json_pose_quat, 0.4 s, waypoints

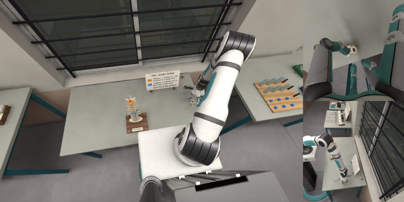R 475 -264 61, 0 0 -100, 21 -98 0, 42, tips 0 -29 133, 113 -37 129, 17 23 132, -17 23 132, -110 -36 132. Base. Camera 7 175 981, 47 -8 -88, -16 -99 0
{"arm": {"position": [0.475, -0.264, 0.061], "rotation": [0.001, 0.995, 0.104, -0.001], "gripper": 0.042, "thumb": [0.000, -0.029, 0.133], "index": [0.113, -0.037, 0.129], "middle": [0.017, 0.023, 0.132], "ring": [-0.017, 0.023, 0.132], "little": [-0.110, -0.036, 0.132]}, "base": [0.000, 0.000, 0.000]}

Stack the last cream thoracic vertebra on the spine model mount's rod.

{"arm": {"position": [0.475, -0.265, 0.021], "rotation": [0.001, 0.996, 0.093, -0.002], "gripper": 0.039, "thumb": [0.000, -0.027, 0.133], "index": [0.112, -0.036, 0.130], "middle": [0.016, 0.022, 0.132], "ring": [-0.017, 0.022, 0.132], "little": [-0.113, -0.037, 0.129]}}
